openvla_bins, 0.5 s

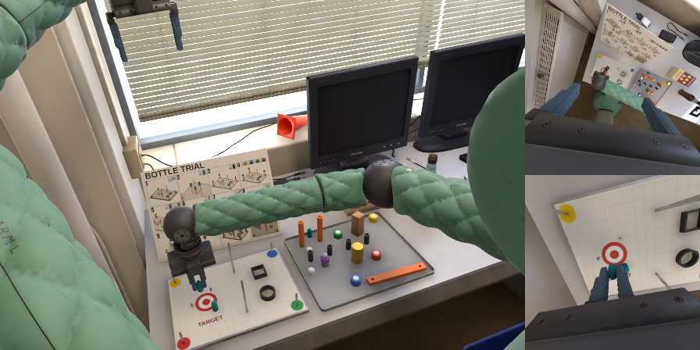R -171 292 976, 10 84 54, 94 -26 23, 15. L -238 -270 782, 10 84 54, 88 -32 34, 110. Base. Camera 1585, -10 -84 -54

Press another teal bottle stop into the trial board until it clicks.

108 156 141 128 128 128 15 129 128 128 128 128 128 255 128 128 128
